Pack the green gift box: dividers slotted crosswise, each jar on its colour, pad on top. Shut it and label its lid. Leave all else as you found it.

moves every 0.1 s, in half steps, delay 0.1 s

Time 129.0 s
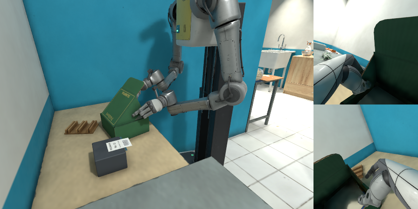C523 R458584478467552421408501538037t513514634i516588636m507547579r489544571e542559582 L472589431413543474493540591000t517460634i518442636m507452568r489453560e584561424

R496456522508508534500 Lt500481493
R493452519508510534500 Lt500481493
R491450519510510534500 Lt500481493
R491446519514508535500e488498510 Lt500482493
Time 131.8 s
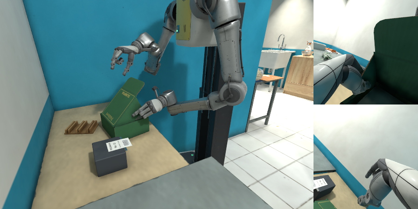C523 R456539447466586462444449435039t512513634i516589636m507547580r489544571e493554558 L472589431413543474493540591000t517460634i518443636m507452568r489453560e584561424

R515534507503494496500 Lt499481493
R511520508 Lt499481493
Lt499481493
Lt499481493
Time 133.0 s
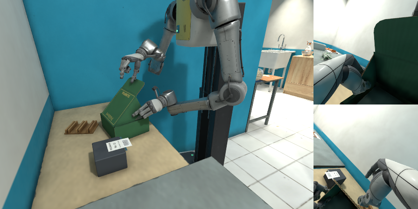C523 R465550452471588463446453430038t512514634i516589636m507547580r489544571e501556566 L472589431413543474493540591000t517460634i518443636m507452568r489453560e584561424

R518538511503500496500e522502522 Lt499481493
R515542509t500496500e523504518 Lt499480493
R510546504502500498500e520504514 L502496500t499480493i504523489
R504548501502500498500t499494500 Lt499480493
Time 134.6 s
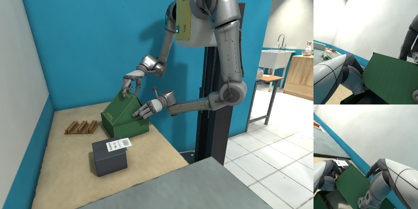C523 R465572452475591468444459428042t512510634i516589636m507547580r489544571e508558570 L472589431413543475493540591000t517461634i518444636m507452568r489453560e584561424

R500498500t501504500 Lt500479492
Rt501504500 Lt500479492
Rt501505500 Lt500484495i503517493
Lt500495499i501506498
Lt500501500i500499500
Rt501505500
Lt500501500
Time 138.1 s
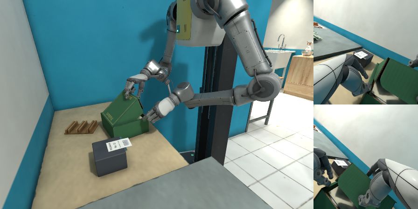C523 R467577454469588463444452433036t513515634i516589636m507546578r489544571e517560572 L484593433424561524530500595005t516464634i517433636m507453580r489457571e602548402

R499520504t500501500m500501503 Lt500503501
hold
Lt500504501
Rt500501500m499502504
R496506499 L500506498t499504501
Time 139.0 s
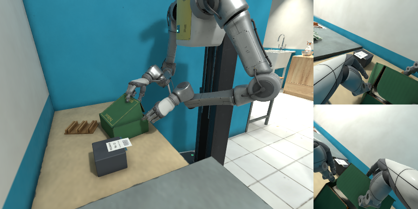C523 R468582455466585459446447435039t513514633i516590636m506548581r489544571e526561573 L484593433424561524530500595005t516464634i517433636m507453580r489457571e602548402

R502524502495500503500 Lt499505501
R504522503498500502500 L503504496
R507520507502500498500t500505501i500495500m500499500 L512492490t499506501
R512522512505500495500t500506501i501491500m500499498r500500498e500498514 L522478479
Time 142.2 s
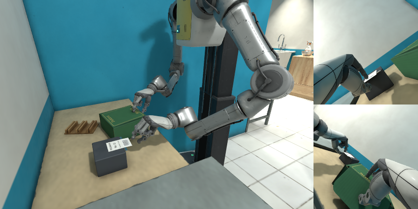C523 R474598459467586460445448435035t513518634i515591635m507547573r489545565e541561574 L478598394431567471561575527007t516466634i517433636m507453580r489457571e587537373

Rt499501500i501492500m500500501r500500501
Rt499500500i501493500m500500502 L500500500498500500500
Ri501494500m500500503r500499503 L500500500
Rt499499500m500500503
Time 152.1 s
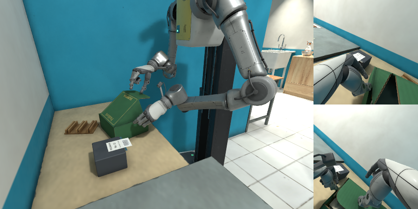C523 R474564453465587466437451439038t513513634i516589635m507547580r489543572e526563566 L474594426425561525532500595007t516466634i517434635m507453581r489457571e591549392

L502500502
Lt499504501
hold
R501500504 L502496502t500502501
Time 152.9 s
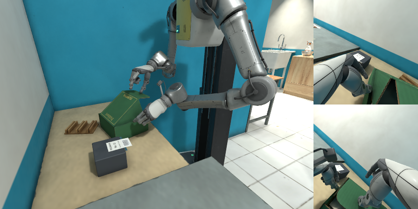C523 R474564455466587465439451438038t513513634i516589635m507547580r489543572e525562568 L474592427425561525532500595011t515470635i517433635m507453581r489457571e591549392

L499502508
L500506502t501498500
L502510500
L502510502
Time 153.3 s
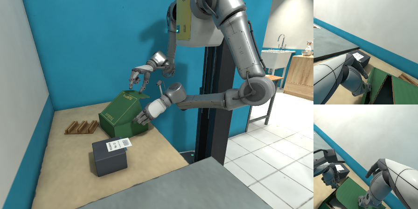C523 R473564456467587465439451437038t513513634i516589635m507547580r489543572e524562570 L474593428425561525532500595006t516465634i517433635m507453581r489457571e591550394

hold
hold
Lt500503500
hold
hold
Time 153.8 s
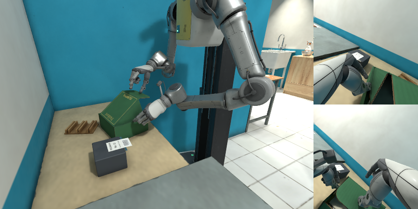C523 R473564456466587465439451437038t513513634i516589635m507547580r489543572e524562570 L474593429425561526532500595004t516463634i517433635m507453581r489457571e591550394

Lt500503501
R500498498 Lt499504501
Re492498501
hold
hold
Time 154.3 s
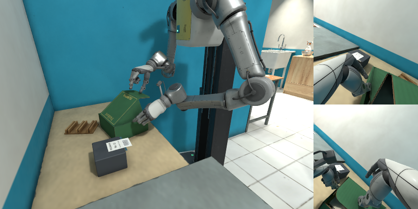C523 R473564456466587465439451437038t513513634i516589635m507547580r489543572e523561570 L474593429425561526532500595005t516464634i517433635m507453581r489457571e591550394

Lt499504502
R502502502 Lt499505502
R500514500 L502508498
R496526499
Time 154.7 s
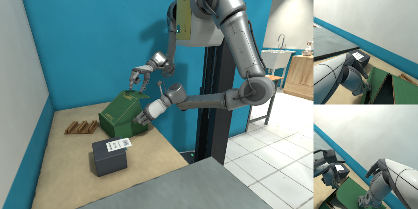C523 R473565456466587465439451437038t513513634i516589635m507547580r489543572e523561570 L474593428425561526532500595005t516464634i517433635m507453581r489457571e591550394

R494532497 L502510500
R493532495 Lt499506501e494502497
R489530492
R486530489
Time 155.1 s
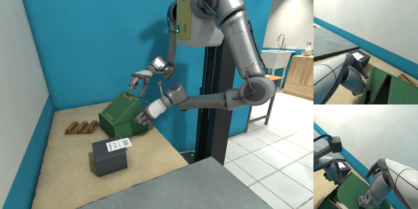C523 R472572455466587465439451437038t512513634i516589635m507547580r489543572e525562570 L474593429425561526532500595005t516464634i517433635m507453581r489457571e590550394

R482526487 Lt499507501
R482524487t500500501
R484522489498500502500 Lt499507501
R489522492497500504500
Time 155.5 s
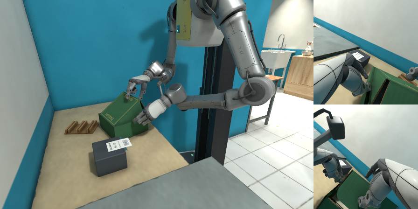C523 R468578452467587465439451437040t512511634i516589635m507547580r489543572e524562568 L474593428425561526532500595005t516464634i517433635m507453581r489457571e590550393

R496522497495500505500e512500502 Lt499507501
R502522502495500505500t501503500e519500507 Lt499508502
R501514504
R500506502498500502500t501504500
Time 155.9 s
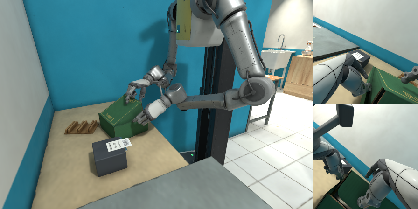C523 R468582452464586463441448439040t512511634i516589635m507547580r489543572e527562568 L474593428425561526532500595006t516465634i517433635m507453581r489457571e590550393

hold
Rt501504500
hold
Lt499509501
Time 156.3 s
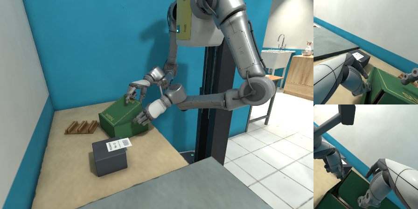C523 R468582452464585462441448439039t512512634i516589635m507547580r489543572e528562568 L474593428425561526532500595006t516465634i517433635m507453581r489457571e590550393

R500504500
R500510500t501504499
R500512500
R502514500 Lt499509502
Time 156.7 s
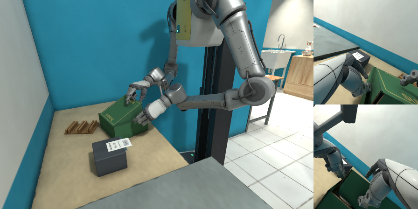C523 R468584452464585462441448439038t513514634i516589635m507547580r489543572e528562568 L474593428425561526532500595006t516465634i517433635m507453581r489457571e590550393

R504514503
R505512505m500500501
R509510508 Lt498509502
R513512508t500501501
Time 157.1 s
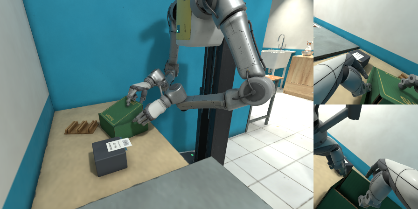C523 R469586452464585462441447439037t513515633i516589635m507548580r489543572e530562568 L474593428425561526532500595006t516465634i517433635m507453581r489457571e590550393

R512514510t500500501
R514516511t500498500m500498501 Lt498509502
R512518510t500498500m499497501
R513522508m500495499
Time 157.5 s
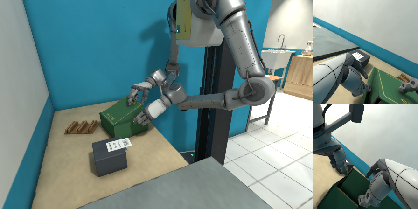C523 R470586454463585462441447439039t513515634i516589635m507551582r489543572e532562570 L474593428425560526532500595007t516466634i517433635m507453581r489457571e590550393

Rt500499500m500494498
Rm500494498 Lt499506502
R501520504 Lt499504501
Rm500493498
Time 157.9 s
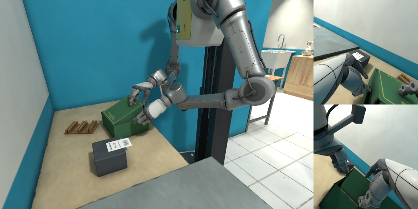C523 R471586454464585462441448438041t512512634i516589635m506551580r489543571e533562570 L474593429425560526532500595008t515468635i517433635m507453581r489457571e590550393

R503520505498500502500
R501518504492500509500m501492498 Lt500503501
R500516502489502514500m501491498
R500512502492502513500t501503501m501491498
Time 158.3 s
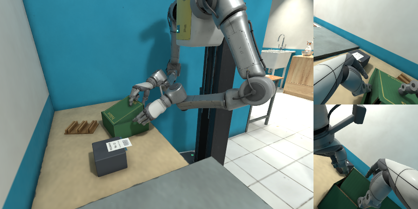C523 R471586454461583460443444439043t512510634i516589635m506550581r489543572e534562571 L474593429425560526532499595008t516467635i517433635m507453581r489457571e590550393

R498508500t501505501m501492498 Lt500503500
R494506497
R494504497t501507500m501493495
Rt501508500m501493495 Lt500503500
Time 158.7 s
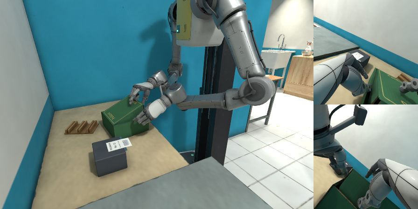C523 R471585454459581459445442440043t512509634i516589635m507547583r489543572e537562570 L474593429425560526532500595008t516467635i517433635m507453581r489457571e590550394

Rt502509500 Lt500502500
hold
Rt502510500m500495496
Lt500501500
Rt502511499m500496496
Rt502512499 Lt500500501
Rt502512499m500497496
R500504502t502513499m500497495 Lt500499501
R500500502
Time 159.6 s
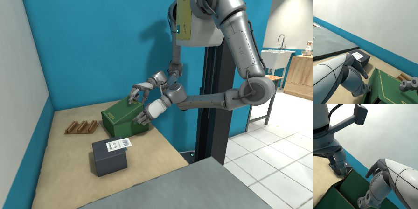C523 R470585453458581459445442440041t512510634i516589635m507545581r489543572e538562569 L474593429425560526532499595008t516467634i517433635m507453581r489457571e590550394

R500496502t502513499m501497495
R500494502 Lt500499500
R498492500t502512500m501498496e502500502
Rm500501499 Lt500499499
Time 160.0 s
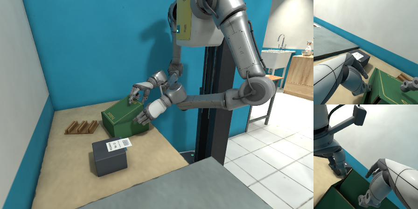C523 R471584454458581459445441441033t513516633i516589635m507543576r489543572e538562569 L474593429425560526532499595007t516466635i517433635m507453581r489457571e590550393

Rt501506500m500502501
Rm499502503
Rt501503499m499503504
Rt500501499
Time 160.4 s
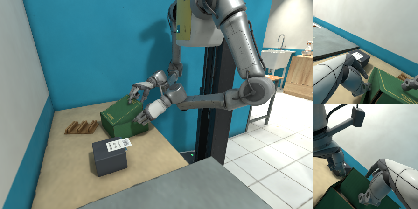C523 R470584454457580458445441441030t514520634i516589635m507545577r489543572e538563570 L474593429425561526532500595004t516463634i517433635m507453581r489457571e590550394

Rt500499500 Lt500502501
Rt500499500m500501502 Lt500503501
Rt500499500
Rt500498500 Lt499504501
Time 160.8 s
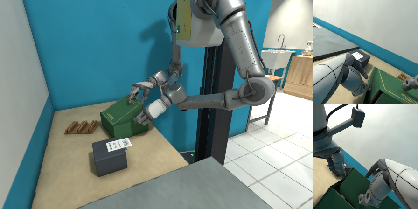C523 R470584454457580458445440441033t513518633i516589635m506547579r489543572e538562569 L474593429425561526532500595004t516463634i517433635m507453581r489457571e590550394

hold
Rt500498501 Lt499504501
Rt500498501 Lt499505501
R498502500
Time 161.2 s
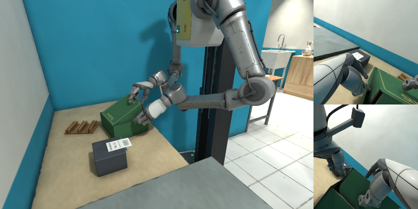C523 R470584453457580458445440441037t513515634i516589635m506547580r489543572e538562569 L474593429425561526532500595005t516464634i517433635m507453581r489457571e590550394

R500506500t500499500
R500508500m500500502 Lt499506502
R502506500
R504504503
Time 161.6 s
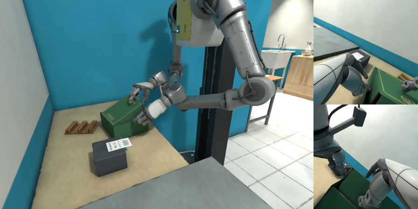C523 R471585454457580458445440441038t512513634i516589635m507547580r489543572e538562569 L474593429425561526532500595005t516464634i517433635m507453581r489457571e590550394

R505502505
R507502505m501500500 Lt499507501
hold
Rm500500499
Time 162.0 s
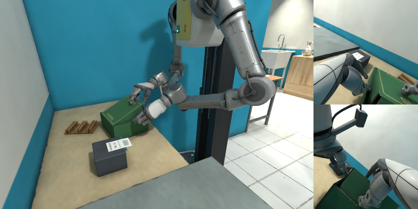C523 R472585454457580458445440441038t513513634i516589635m507547582r489543572e540562570 L474593428425561526532500595005t516464634i517433635m507453581r489457571e590550393

Rt500499500 Lt499507501
hold
R500500500500500498500
R504502501501504494500 Lt499507502
R506504501501506492500 Lt499508502
R506508501503504492500
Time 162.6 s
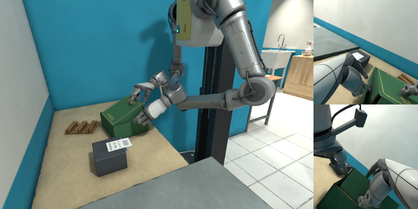C523 R472586455459581459443442442039t512513634i516589635m507547581r489543572e540562570 L474593428425561526532500595006t516465634i517433635m507453581r489457571e590550393

R506510501505500493500
R506510503507500493500
R504508503507500495500i500498501
R504506503i500497501
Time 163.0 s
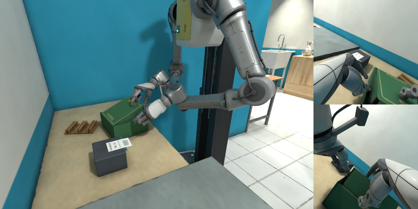C523 R474587455462585463439447441040t512513634i516591635m507547581r489543572e539562569 L474593428425561526532500595006t516465634i517433635m507453581r489457571e590550393

Lt499509502
Ri501496500
hold
R500502502500500498500 L506506499
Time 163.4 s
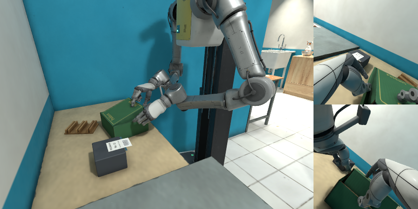C523 R474588455463586464439448440040t512513634i516590636m507547581r489543572e539562570 L474593428425561526532500595006t516465634i517433635m507453581r489457571e590550393

R504512503505500493500i500496500 L518496489
R507520505510500490500 L532486479494500499500
R509526506508500491500 L532476477486504500500t500501500
R507526505505500497500 L526480478476508498500t501494499
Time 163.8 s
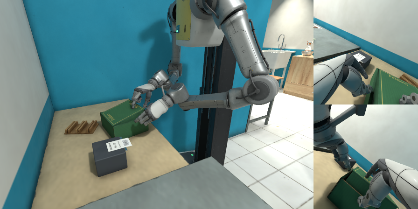C523 R475591456467588467437453438039t512513634i516589636m507547581r489543572e537563570 L477592426425562525532501595013t515473636i517433635m507453581r489457571e594547392

R505524505502500498500i500497499 L516490476468510496500t501493498e501482472
R504522503 L509498473464510498500e493484472
R504522503e500500500 L501506472464510498500e488488476
R504516503e498500502 L497510471466510498500e486492477
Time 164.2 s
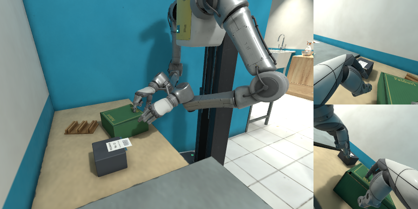C523 R476596456469590469436456437039t512513634i516588635m507547581r489543572e538562569 L481590421428567517538518591008t516467635i517433635m507453581r489457571e595543386

R502510502 L497510473466510498500e486492477
L499508473466510496500
Ri501498501 L501508472464512496500
L505506470464512498500
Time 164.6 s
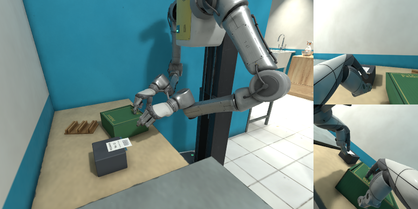C523 R476599456469590469436456437039t512513634i516588635m507547581r489543572e538562570 L480592412430572502546542578007t516466634i517433635m507453581r489457571e592541381

L509502471466510498500
L513500472466510496500
L515500472464510496500
Ri501499500 L513502472466510498500e492480474
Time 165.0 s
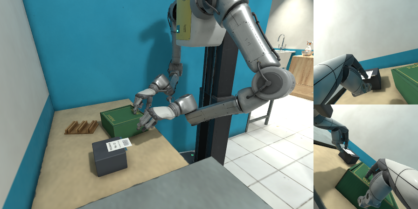C523 R476599456469590469436456437039t512513634i516588636m507547581r489543572e538562570 L482593405432572489553560560007t516466634i517433635m507453581r489457571e591538376

L507504471466510498500
L499506473466510496500
Ri500499500 L487510479468510496500
L478514484476508498500
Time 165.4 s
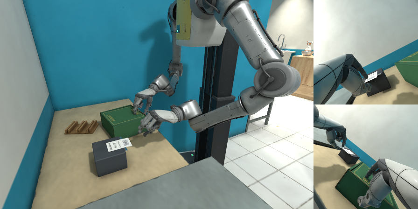C523 R476599456469590469436456437039t512513634i517588636m507547581r489543572e538562570 L484594398432569475559572538007t516466634i517433635m507453581r489457571e589534371

L470516485488504498500
L471514489496502499500
L485506495
hold
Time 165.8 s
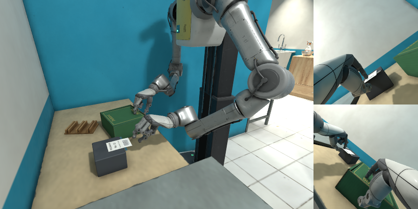C523 R476599456469590469436456437039t512513634i516588635m507547581r489543572e538562570 L478597394431566470561575527007t516466634i517433635m507453581r489457571e584536371

L502498502
hold
L498498502t499504500i499496500
Ri500499500 L489498496t499506500i499494500
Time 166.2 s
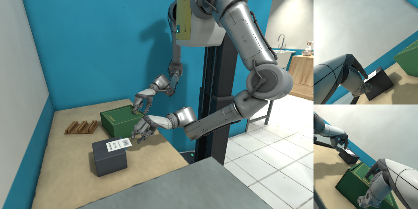C523 R476599456469590469436456437039t512513634i516588635m507547581r489543572e538562570 L477598394431566470561575527007t516466634i517433635m507453581r489457571e583536371

L481500493
Ri500500499 L477500492
L477500492
L479500492
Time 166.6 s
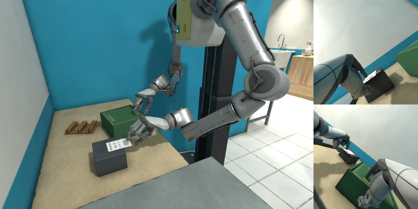C523 R476599456469590469436456437039t512513634i516588635m507547581r489543572e538562570 L473598392431566470561575527015t515471634i516428635m507453581r489457571e581537370

Ri500500501 L483500495
L490498498
hold
Ri500499500
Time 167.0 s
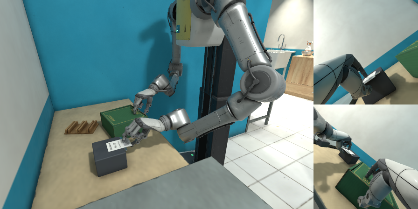C523 R476599456469590469436456437039t512513634i516589635m507547581r489543572e538562570 L469598391431566470561575527015t515471634i516428635m507453581r489457571e578537370

hold
R502494502t499497500i500502500 Lt500497500i500501500
R502474502i501503500 Lt501495500i500504500
R497450504502502500500i500503500
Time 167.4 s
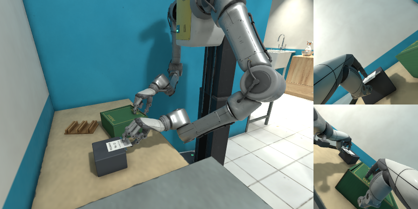C523 R476598456469590469436456437041t512511634i516590635m507547581r489543572e538562570 L469598391432566470561575527013t515470634i516429635m507453581r489457571e578537370

R490430512510508502500 Lt500496500i500504500
R478418522515514505500 Lt500497500i500504500
R465418535519518505500e471504479 Lt500497500i500504500
R454424545522520504500 Lt501497500i501504500
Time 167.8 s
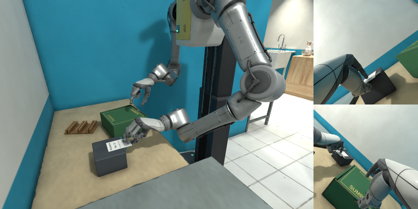C523 R472582460465591478432459439043t512510634i516592635m507547581r489543572e534562569 L469598391431566470561575527006t516465634i517434635m507453581r489457571e578537370

R448428552522524500500 Lt501497500i501504500
R450428556521528496500 Lt500497500i500504500
R455426557517526493500e441498463 Lt500497500i500504500
R459422560514522492500e423492476 Lt500497500i500504500
